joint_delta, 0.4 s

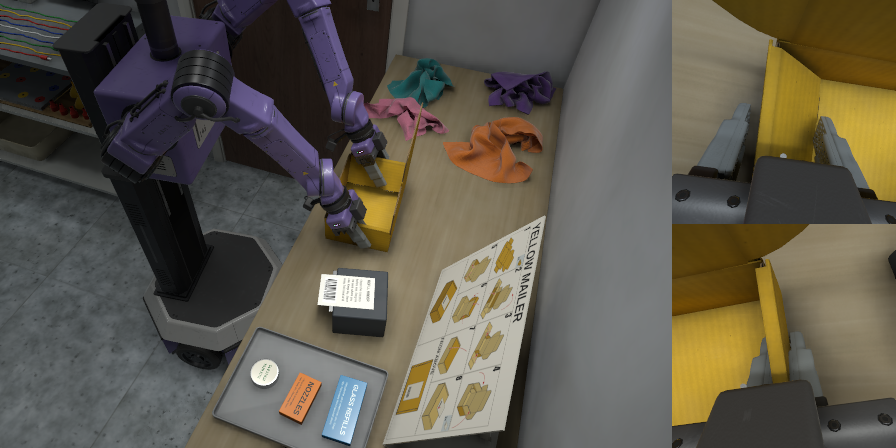R joints 141 6 17 115 -99 -23 114, 550 -170 826, 53 -2 -85, -5 -100 0, 13. L joints 139 -5 27 105 -74 -21 94, 559 44 842, 51 -10 -86, -10 -99 6, 60. Torso joints 653. Base. Camera 635 -915 1766, -13 63 -76, 98 22 1

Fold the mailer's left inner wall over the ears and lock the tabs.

R489507505500450483550495 L513449472503447522581499 B500500500
